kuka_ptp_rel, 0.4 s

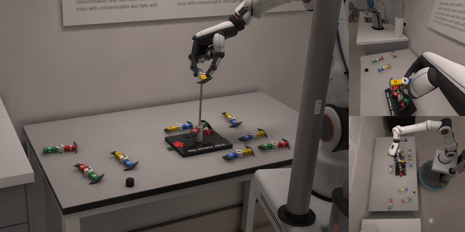R joints -7 25 85 23 84 -87, 594 256 274, -36 21 -91, 48 88 2, 9, tips 22 45 176, 22 87 178, 10 64 89, -14 60 80, -31 60 72. Torso joints 492. Camera -1015 623 794, 91 -16 -38, -16 -99 3

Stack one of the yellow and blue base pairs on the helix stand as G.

PTP_REL {A1 0.06, A2 4.37, A3 4.84, A4 5.64, A5 -7.54, A6 -4.86}
GRIP(0.0)
SET_thumb({thumb_x 1.0, thumb_y 0.0, thumb_z -0.2})
SET_ring({ring_x 0.3, ring_y 1.6, ring_z -0.6})
